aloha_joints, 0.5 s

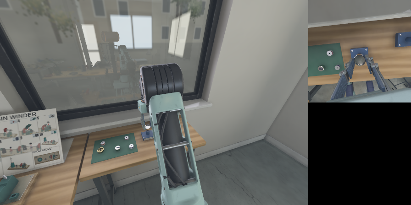R joints 6 30 -8 86 4 64 -17, 558 -111 100, 1 -1 -100, 4 -100 1, 40. Torso joints 228. Base. Camera 3 97 592, 80 -37 -48, -42 -91 0
[0.104, 0.517, -0.143, 1.502, 0.075, 1.118, -0.305, 0.29, 0.228, 0.000, 0.000, 0.000]

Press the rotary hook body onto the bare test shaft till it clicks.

[0.105, 0.526, -0.141, 1.523, 0.076, 1.088, -0.306, 0.22, 0.228, 0.000, 0.000, 0.000]
